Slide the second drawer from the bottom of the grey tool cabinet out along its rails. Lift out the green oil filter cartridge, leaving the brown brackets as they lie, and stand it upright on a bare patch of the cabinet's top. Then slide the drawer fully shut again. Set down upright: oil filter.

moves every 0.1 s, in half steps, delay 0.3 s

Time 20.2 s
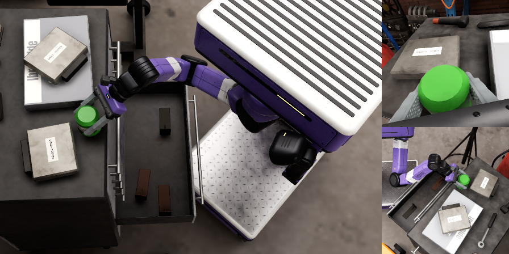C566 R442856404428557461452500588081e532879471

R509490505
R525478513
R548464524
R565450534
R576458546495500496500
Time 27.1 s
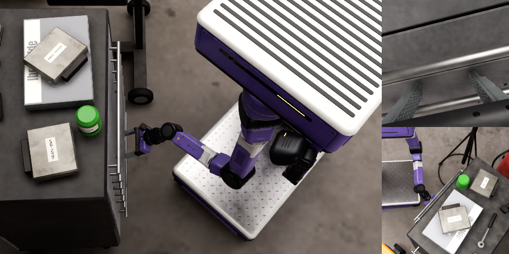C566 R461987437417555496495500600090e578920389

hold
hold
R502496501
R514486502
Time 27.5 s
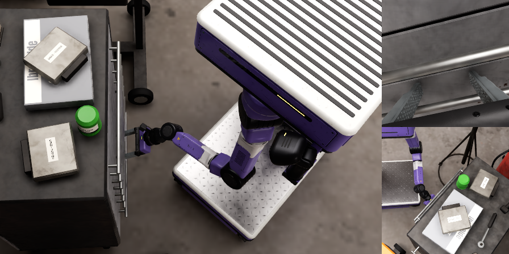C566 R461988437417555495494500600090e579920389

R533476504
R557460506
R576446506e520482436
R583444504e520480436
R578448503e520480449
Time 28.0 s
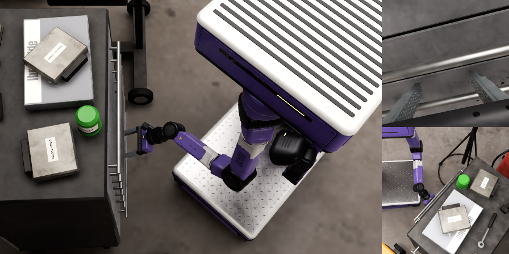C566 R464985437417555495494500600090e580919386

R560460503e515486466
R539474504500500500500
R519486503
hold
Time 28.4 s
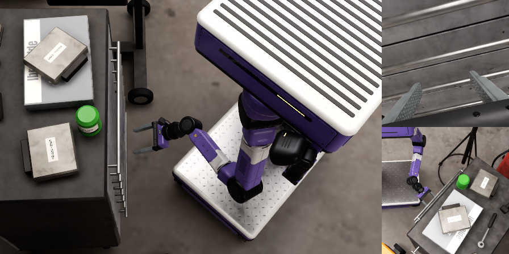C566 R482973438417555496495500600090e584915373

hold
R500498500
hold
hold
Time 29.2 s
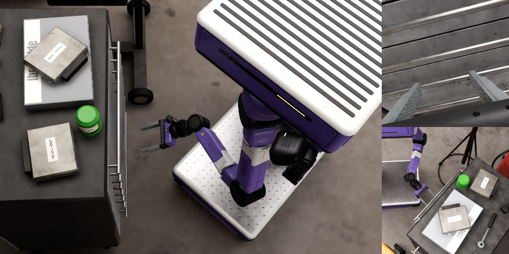C566 R487970439417555496495500600090e586914370

hold
hold
hold
hold
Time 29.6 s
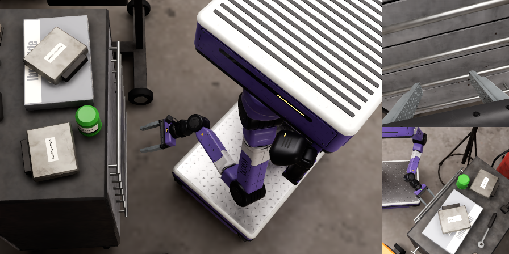C566 R487970439417555496495500600090e586914370

done
